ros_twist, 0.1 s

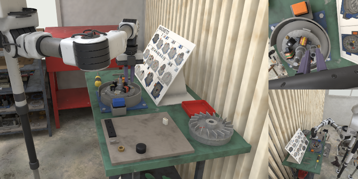R 623 130 88, 0 0 -100, 97 25 0, 14. Base. Camera 636 -888 519, 1 90 -43, 100 0 2

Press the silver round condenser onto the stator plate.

twist: {linear: {x: 0.000, y: -0.003, z: -0.004}, angular: {x: 0.00, y: 0.00, z: 0.00}}
gripper: {position: 0.000}
cmd_vel: {linear: {x: 0.000, y: 0.000}, angular: {z: 0.00}}
